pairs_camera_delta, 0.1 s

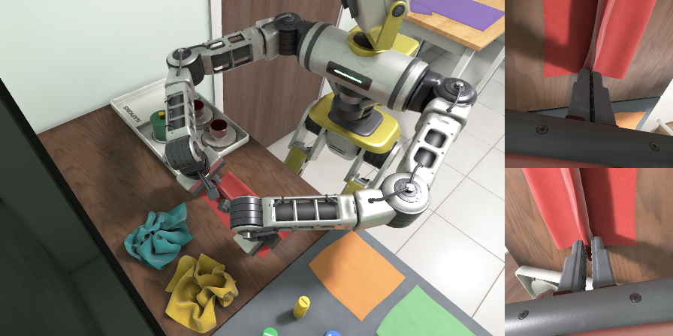R -102 39 893, 22 34 92, -69 72 -10, 8. L 43 166 795, 26 38 89, 69 -71 10, 2. Base. Camera 750, 5 -65 -76

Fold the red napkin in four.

R: position x=-3 y=+9 z=+8 rotation rx=+0.0 ry=+0.0 rz=+0.0 grip=-1 | L: position x=-2 y=+10 z=+9 rotation rx=+0.2 ry=+0.2 rz=-0.1 grip=-1 | base forward=+0 left=+0 turn_left=+0.0
